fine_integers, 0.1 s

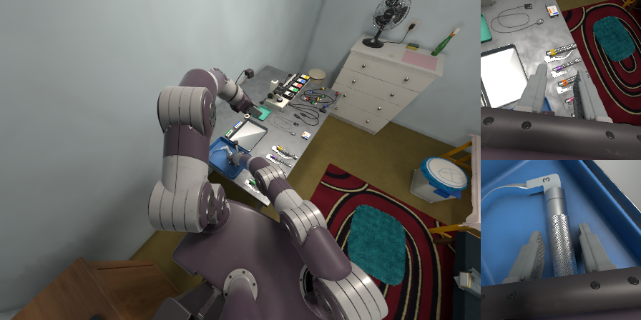R 437 363 26, 35 58 -74, 85 -52 -1, 46. L 489 257 399, 54 -44 -72, -59 -80 5, 36. Camera 1 38 865, 45 27 -85, 52 -85 0
43699,36343,2566,-22986,-12859,-8868,4637,48915,25731,39910,25547,-8123,10044,3619

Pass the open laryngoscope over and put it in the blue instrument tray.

43740,36428,2830,-23000,-12888,-8908,4610,48933,25743,39902,25547,-8122,10042,3619
